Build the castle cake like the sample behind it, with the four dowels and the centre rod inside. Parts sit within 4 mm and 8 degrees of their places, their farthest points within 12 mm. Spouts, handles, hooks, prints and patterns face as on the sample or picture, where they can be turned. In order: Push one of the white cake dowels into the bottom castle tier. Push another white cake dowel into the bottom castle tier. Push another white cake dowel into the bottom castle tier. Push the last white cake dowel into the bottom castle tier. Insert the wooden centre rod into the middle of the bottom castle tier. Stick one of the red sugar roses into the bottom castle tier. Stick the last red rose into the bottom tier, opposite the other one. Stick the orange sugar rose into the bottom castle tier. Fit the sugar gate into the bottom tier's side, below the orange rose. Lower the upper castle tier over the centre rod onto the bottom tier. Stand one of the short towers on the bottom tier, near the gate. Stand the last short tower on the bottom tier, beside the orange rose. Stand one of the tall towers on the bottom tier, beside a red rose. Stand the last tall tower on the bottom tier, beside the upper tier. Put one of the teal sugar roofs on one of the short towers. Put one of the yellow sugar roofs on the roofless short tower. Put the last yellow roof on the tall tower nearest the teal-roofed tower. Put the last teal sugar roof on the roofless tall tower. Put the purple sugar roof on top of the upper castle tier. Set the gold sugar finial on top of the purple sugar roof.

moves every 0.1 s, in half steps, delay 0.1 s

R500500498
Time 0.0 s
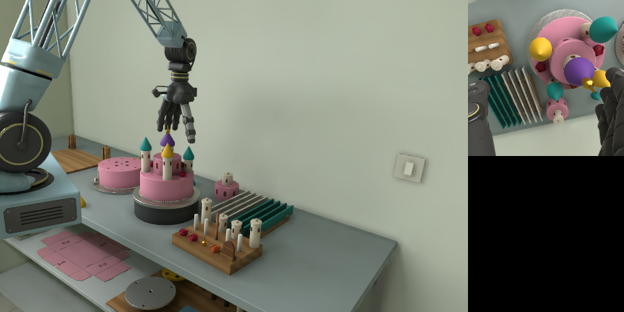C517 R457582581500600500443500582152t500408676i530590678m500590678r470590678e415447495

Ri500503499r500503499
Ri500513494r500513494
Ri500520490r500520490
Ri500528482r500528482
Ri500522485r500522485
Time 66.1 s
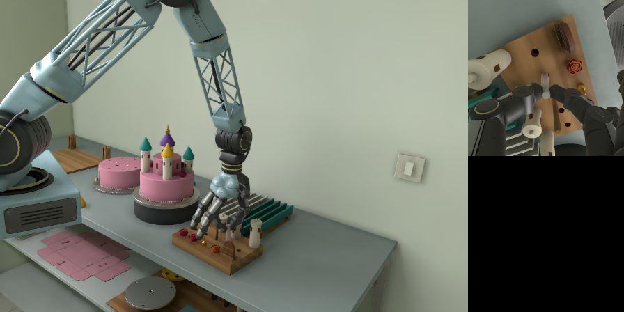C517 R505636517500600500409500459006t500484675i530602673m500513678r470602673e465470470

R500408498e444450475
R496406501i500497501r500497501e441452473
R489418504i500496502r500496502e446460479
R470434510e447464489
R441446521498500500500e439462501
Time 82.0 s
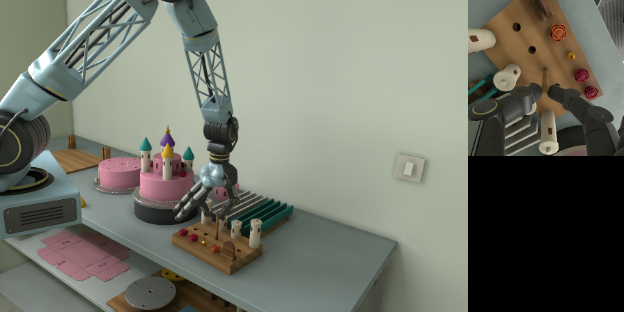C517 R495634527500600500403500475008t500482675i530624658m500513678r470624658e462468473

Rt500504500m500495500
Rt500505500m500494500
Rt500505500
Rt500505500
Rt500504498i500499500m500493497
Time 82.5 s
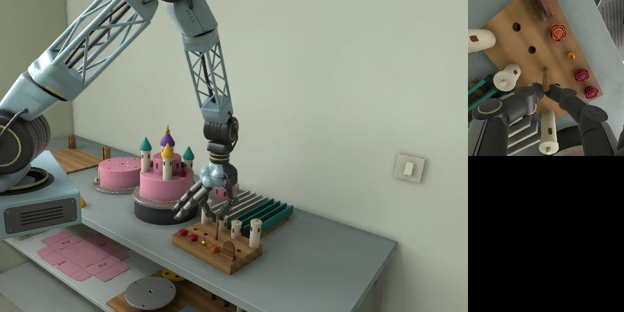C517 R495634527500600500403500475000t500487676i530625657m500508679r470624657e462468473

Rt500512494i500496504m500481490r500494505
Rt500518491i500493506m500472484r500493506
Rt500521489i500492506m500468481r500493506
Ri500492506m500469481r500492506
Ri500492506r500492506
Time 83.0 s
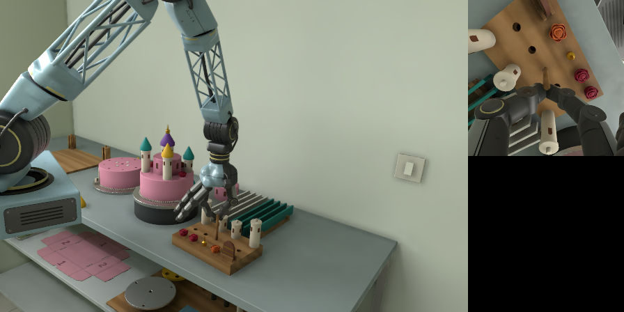C517 R495634527500600500403500475000t500490675i530618662m500506678r470619662e462468473

Ri500492505r500492506
Rt500520490i500492505r500492505
Ri500492505r500492505
Ri500493504r500493504
Rt500512494i500501500m500479488r500502499
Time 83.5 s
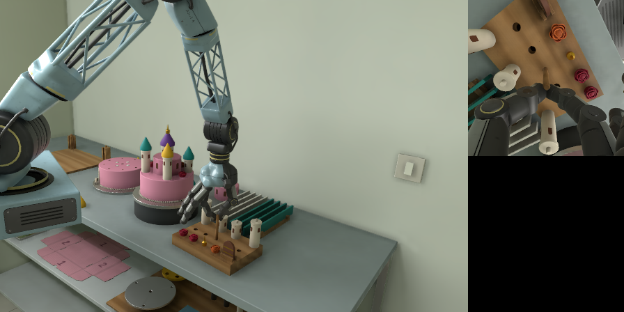C517 R495634527500600500403500475000t500490675i530607670m500506678r470607670e462468473

Rt500498498i500513491m500499496r500513491
Rt500487500i500516489m500514500r500519486
Rt500486501i500515488m500516501r500515489
Rt500489501i500511491r500510492
Rm500507501
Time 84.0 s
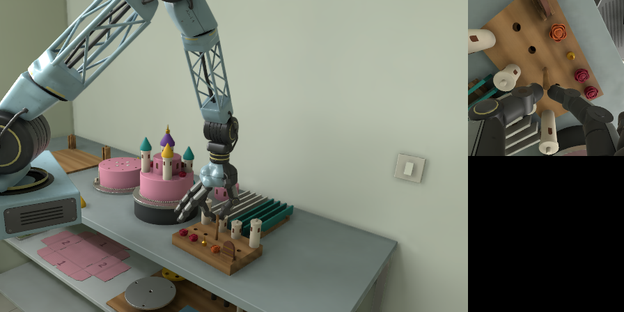C517 R495634527500600500403500475016t500479675i530620661m500518678r470622659e462468473

Rm500502500
hold
Rm500499500
hold
Rt500501501
hold
R500500498
R500500492504500501500
R501500485510500500500
R502500481512500499500
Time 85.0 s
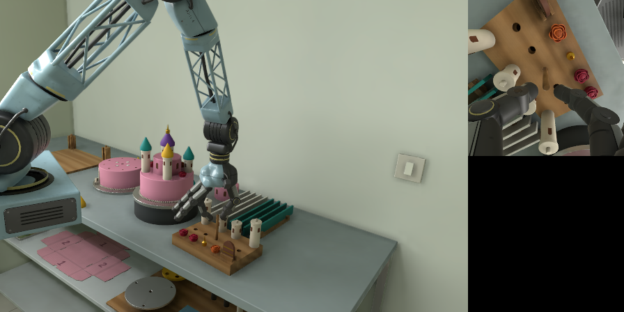C517 R495634526500600501403500475021t500477676i530625657m500521678r470625657e462467472

R503500483510500500500
R500500490506500501500
hold
hold
Rt500503500m500498500
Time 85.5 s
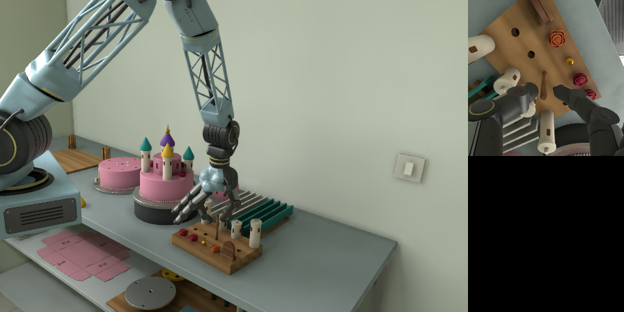C517 R495634523500600508403502475021t500477676i530625657m500521678r470625657e462467465

Rt500506500m500495500
hold
Rt500506500m500495500
Rt500506500m500495500
Rt500500499m500495500
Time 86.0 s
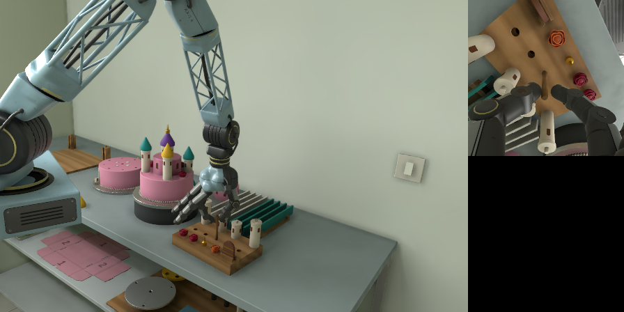C517 R496634523500600508403502475011t500482676i530625657m500517678r470625657e462467465

Rt500499499m500495500
Rm500495500
R500500500t500507498i500499501m500494497r500499501
Rt500516495i500495504m500484492r500496503
Rt500523490i500493506m500473485r500492507
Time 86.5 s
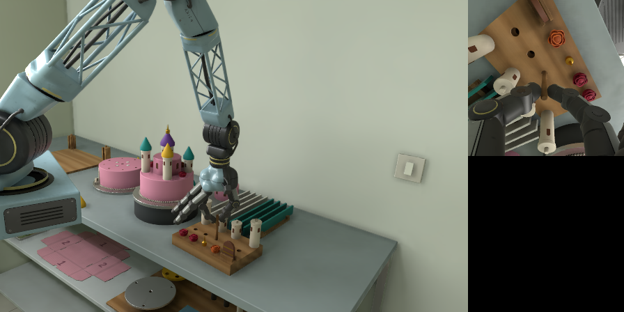C517 R495634523500600508403502475006t500482676i530625657m500511678r470625657e462467465

Rt500523490i500492506m500470483r500492507
Ri500492506m500469483r500492506
R500498508492500500500i500492506r500492506
R499496516484500499500i500492505r500492505
Ri500492505r500492505
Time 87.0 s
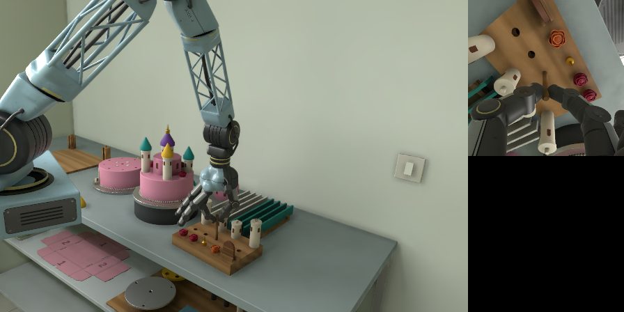C517 R496634523500600506403501475003t500486675i530614665m500511678r470614666e462467467

R501498506494500499500i500492505m500469482r500492505
R501500496i500492504r500492505
Ri500492504r500493504
Ri500493504
hold
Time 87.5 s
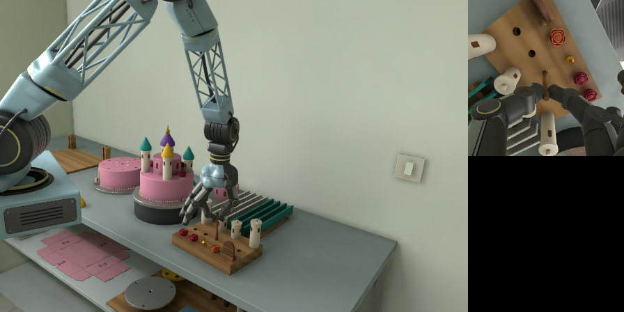C517 R496634525500600500403500475002t500486675i530602672m500511678r470602673e462467472

R500492498i500496503r500497501
R500480500i500496502
R500462500r500497501
R500446500r500496501
R489436504
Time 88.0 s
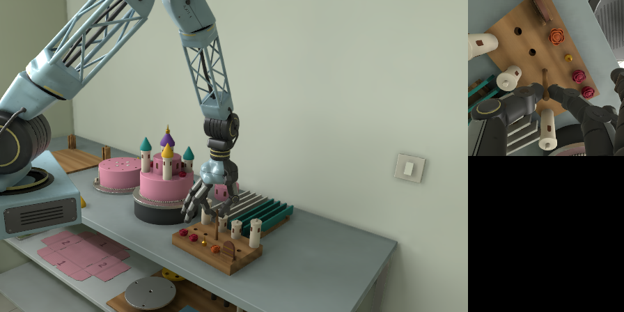C517 R496630525500600500403500475002t500486675i530595676m500511678r470597675e459465470

R470438510
R445446520
R425452530
R410458537500500502500
R405462542
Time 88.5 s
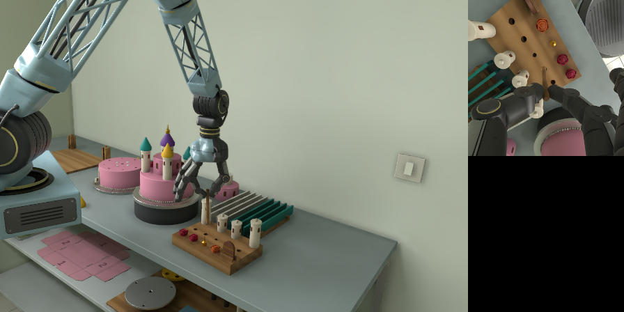C517 R482613530500600500403500475002t500486675i530595676m500511678r470594676e442453469

R406466546
R406466550
R407468552
R410468556
R412468559
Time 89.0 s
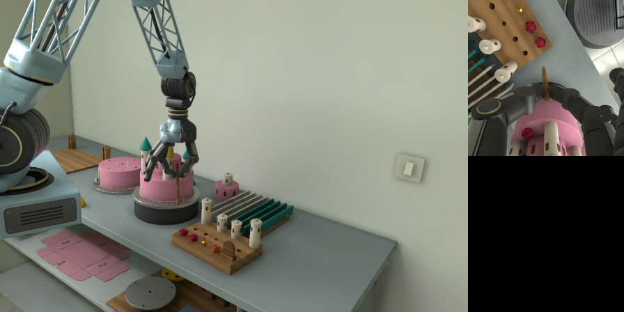C517 R459604542500600500403500475002t500486675i530595676m500511678r470594676e429447473

R413468563501500504500
R416468567
R420468568
R421468572
R424470575
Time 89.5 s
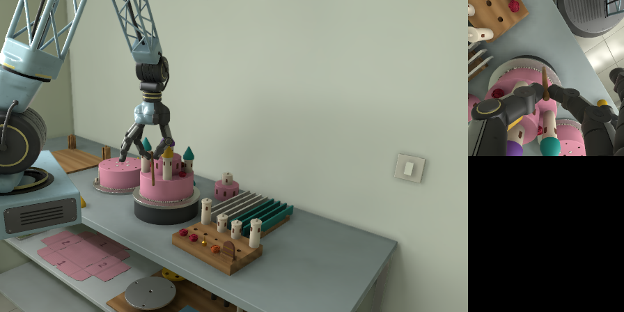C517 R434595560499600500403499476002t500486675i530595676m500511678r470594676e418444480

R429470578
R431472582
R434476585501500504500
R437484589
R440490592
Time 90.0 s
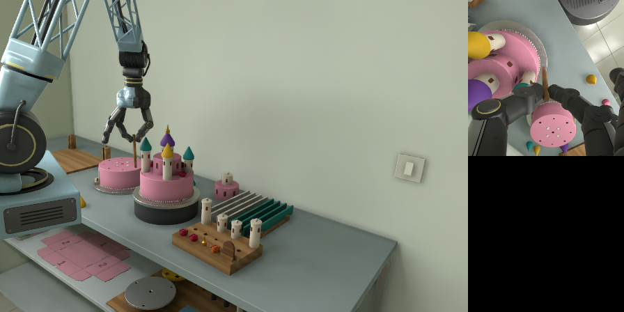C517 R416588580498600500403498476002t500486675i530595676m500511678r470594676e418446490

R442496594
R446504595
R451512598
R455518599502500502500
R457524599
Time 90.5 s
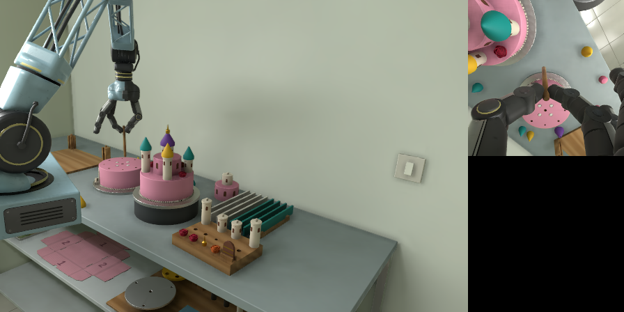C517 R400588608497600499403497476002t500486675i530595676m500511678r470594676e422458515

R464528600
R468534599
R471540598
R475544597
R479546594
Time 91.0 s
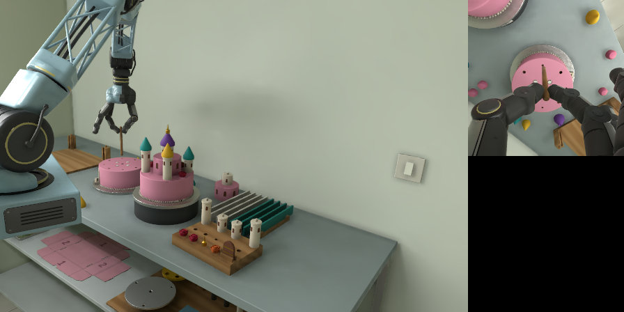C517 R390597635497600499403497476002t500486675i530595676m500511678r470594676e421476540

R483548585
R489542564
R495534534504500501500
R501520512
R502508502
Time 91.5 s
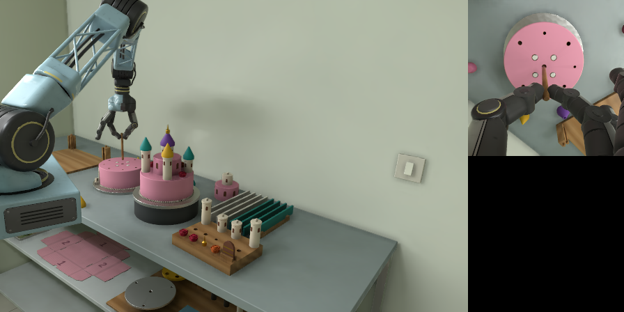C517 R387608652496600499403496476002t500486675i530595676m500511678r470594676e418488552

hold
hold
R502498500
hold
hold
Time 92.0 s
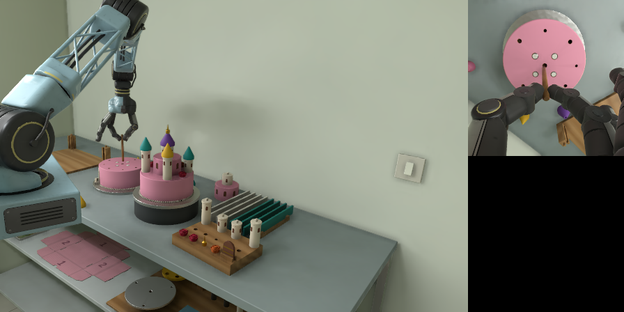C517 R387609652496600501403496476002t500486675i530595676m500511678r470594676e419489552

R502498500
hold
hold
hold
R498504498498500500500
R497508496496500503500
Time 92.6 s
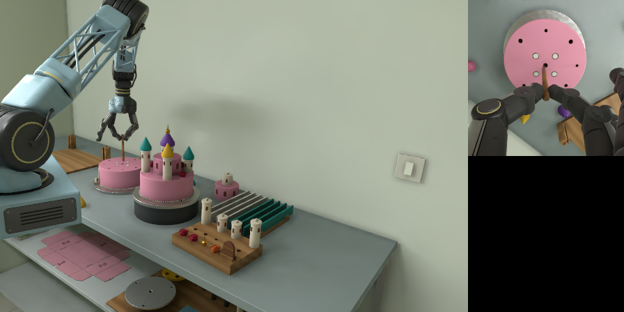C517 R387609652496600501403496476002t500486675i530595676m500511678r470594676e419489552

R497510496
R500510498
R500510498
R500508500
R500510500
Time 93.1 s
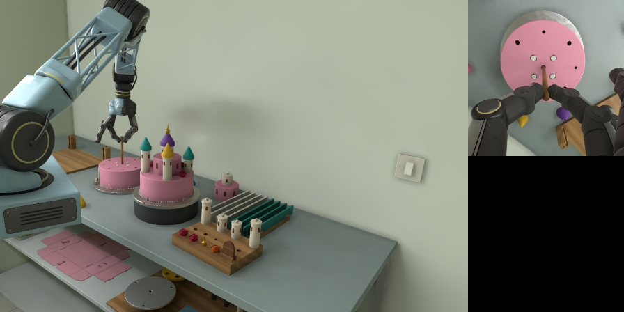C517 R387612652495600499403495476002t500486675i530595676m500511678r470594676e419491553

R500510500t500520491m500468482
R500508498
hold
hold
hold
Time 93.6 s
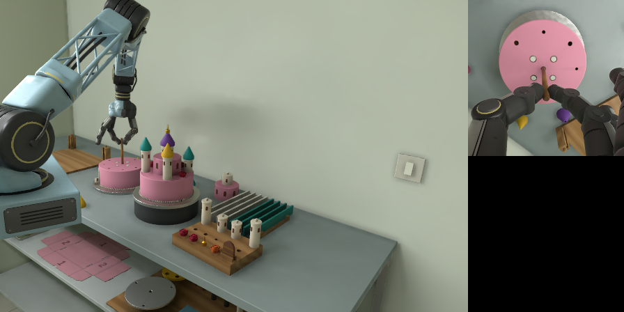C517 R386613652495600499403495476002t500486675i530595676m500511678r470594676e419491553

R500512500
R500524500
R500534500
R500538498
R500542498
R500544498
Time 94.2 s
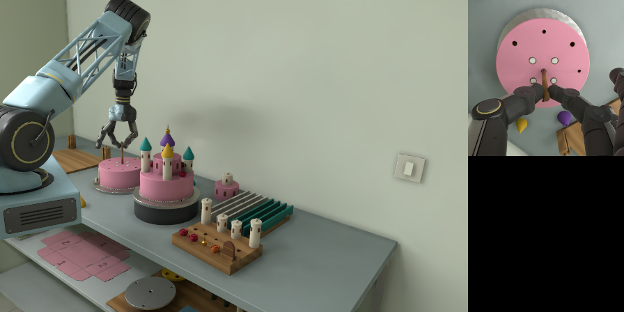C517 R386619652495600499403495476002t500486675i530595676m500511678r470594676e419493555

R500546500
R500544500
R500544500
R500540498
R500536498
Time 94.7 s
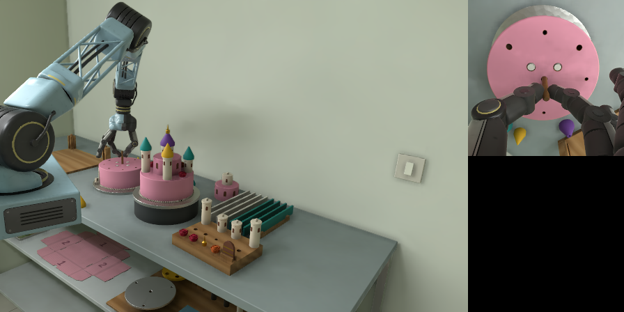C517 R386630652495600499403495476002t500486675i530595676m500511678r470594676e420499559

R500532498
R500522500
hold
hold
hold
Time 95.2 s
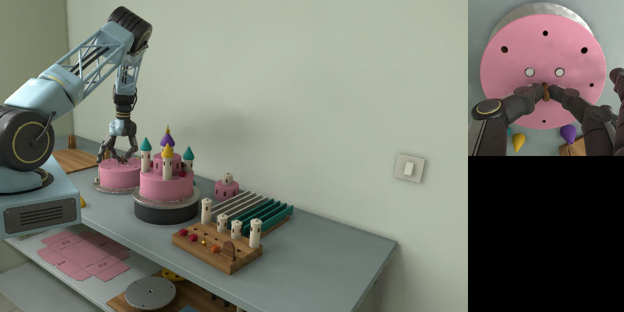C517 R386633652495600499403495476002t500486675i530595676m500511677r470594676e420501560

R500506500t500510496m500483492
R500502500t500499500m500499500
Rm500501500
hold
Rt500499500
Ri500502499m500501500r500502499
Rt500495500i500504498m500505500r500504498
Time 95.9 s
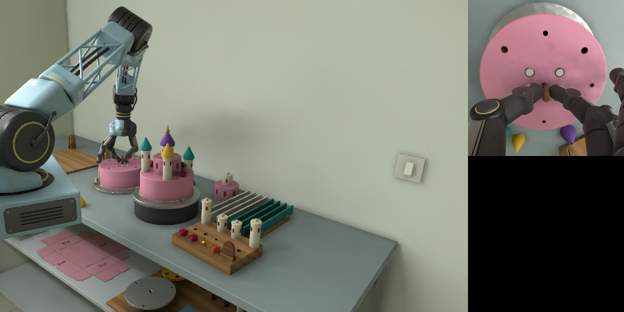C517 R386634652495600499403495476007t500483676i530595676m500514678r470594676e420501560

Rt500493500i500515492m500508500r500514493
Rt500493500i500520488r500522488
Rt500497500i500520488m500504500r500520488
Ri500516489m500501500r500514490
R502496498i500510492r500510492
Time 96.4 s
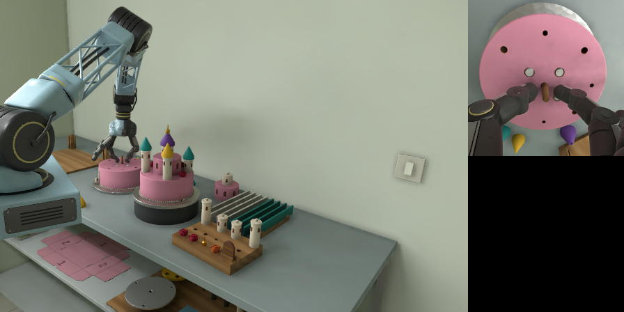C517 R386634652495600499403495476021t500477676i530619662m500521678r470617663e420501560

R502486498
R500472500t500498500i500503497m500502500
R500454500t500495500i500503497m500505500
R501438494t500491500i500503497m500509500r500501499
R500430471i500503497
